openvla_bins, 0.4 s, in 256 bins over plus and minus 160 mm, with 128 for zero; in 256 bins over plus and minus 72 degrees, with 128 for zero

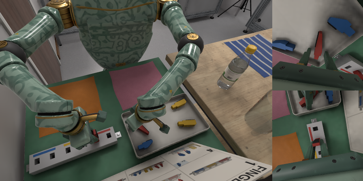R -148 159 531, 19 52 83, 38 74 -55, 17. L -1 132 623, -22 43 88, -74 51 -44, 44. Base. Camera 595, 4 -61 -80

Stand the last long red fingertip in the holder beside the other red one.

128 128 128 128 128 128 0 128 128 128 129 128 128 1 128 128 128
